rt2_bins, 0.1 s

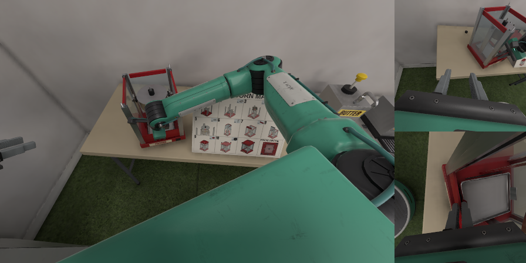R 576 -32 90, 34 8 -94, 93 -15 33, 7. L 545 338 289, 61 -55 -58, -67 -74 0, 40. Base. Head -24 54. Camera 121 -28 678, 54 -24 -81, -41 -91 0

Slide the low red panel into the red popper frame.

0 128 128 127 128 128 128 237 128 128 128 128 128 128 163 128 128 128 128 128
